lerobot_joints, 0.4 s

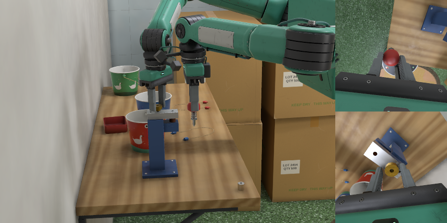R joints 111 21 -122 92 -70 67 110, 618 -90 225, 0 0 -100, 76 65 0, 38. L joints 99 37 -93 105 -83 90 -123, 562 142 292, -1 0 -100, -18 -98 0, 34. Torso joints 691. Base. Camera 942 1497 734, -21 -93 -31, -97 23 -3
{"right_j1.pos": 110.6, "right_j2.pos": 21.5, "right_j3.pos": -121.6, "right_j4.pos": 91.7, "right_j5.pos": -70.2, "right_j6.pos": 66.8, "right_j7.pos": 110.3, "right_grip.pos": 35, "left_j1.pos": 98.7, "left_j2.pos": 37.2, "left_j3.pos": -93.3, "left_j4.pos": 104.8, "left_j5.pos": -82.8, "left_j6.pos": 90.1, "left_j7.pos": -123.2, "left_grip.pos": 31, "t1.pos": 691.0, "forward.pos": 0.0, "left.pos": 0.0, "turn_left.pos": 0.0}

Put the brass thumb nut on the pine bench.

{"right_j1.pos": 110.6, "right_j2.pos": 21.6, "right_j3.pos": -121.5, "right_j4.pos": 91.9, "right_j5.pos": -70.3, "right_j6.pos": 66.8, "right_j7.pos": 109.8, "right_grip.pos": 0, "left_j1.pos": 98.7, "left_j2.pos": 37.2, "left_j3.pos": -93.3, "left_j4.pos": 104.9, "left_j5.pos": -82.7, "left_j6.pos": 90.1, "left_j7.pos": -123.1, "left_grip.pos": 22, "t1.pos": 691.0, "forward.pos": 0.0, "left.pos": -0.1, "turn_left.pos": 0.0}
